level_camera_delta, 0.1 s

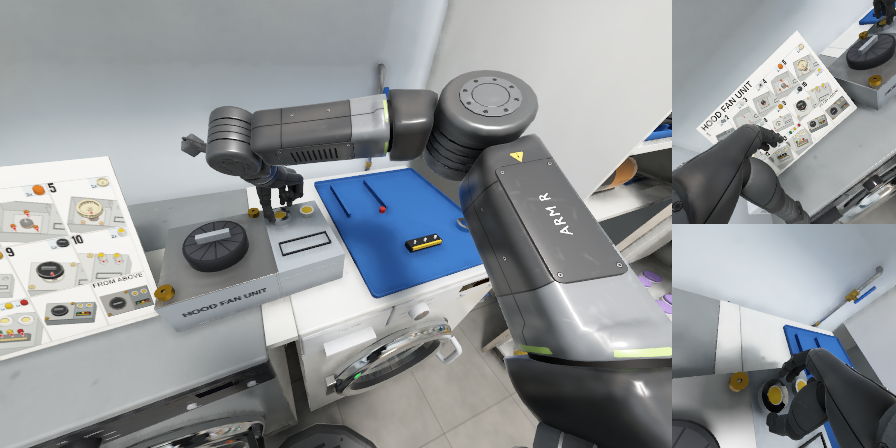R -116 325 407, 0 100 0, 29 0 96, 52, tips 15 13 124, 24 80 126, 7 81 125, -10 40 66, -22 39 59. L -488 244 27, 0 100 0, 25 0 -97, 96, tips 15 12 123, 21 -106 124, 4 -106 125, -13 -107 122, -28 -104 102. Base. Head -20 35. Camera 448, 3 67 74, 100 -5 0

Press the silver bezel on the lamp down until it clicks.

R501508500500500500499t500500500i500500500m500500500r500500500l500500500 L500500500 B500500500
